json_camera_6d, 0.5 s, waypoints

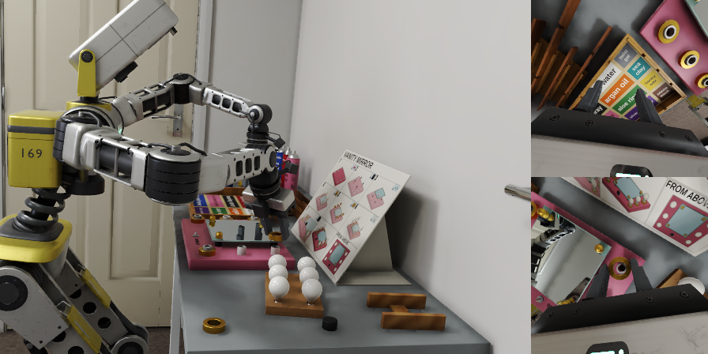R 26 129 1216, 19 81 56, 83 17 -54, 38. L -36 15 1589, -9 98 18, -77 5 -63, 58. Base. Camera 430, 8 -98 -18
{"right": {"position": [0.026, 0.129, 1.216], "rotation": [0.530, -0.564, 0.634, 0.826, 0.174, -0.536], "gripper": 0.038}, "left": {"position": [-0.036, 0.015, 1.589], "rotation": [0.630, 0.197, -0.751, -0.772, 0.051, -0.634], "gripper": 0.058}, "base": [0.000, 0.000, 0.000]}

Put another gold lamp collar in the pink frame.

{"right": {"position": [0.025, 0.140, 1.218], "rotation": [0.529, -0.563, 0.635, 0.826, 0.173, -0.536], "gripper": 0.032}, "left": {"position": [-0.036, 0.015, 1.590], "rotation": [0.630, 0.197, -0.751, -0.772, 0.051, -0.634], "gripper": 0.058}, "base": [0.000, 0.000, 0.000]}
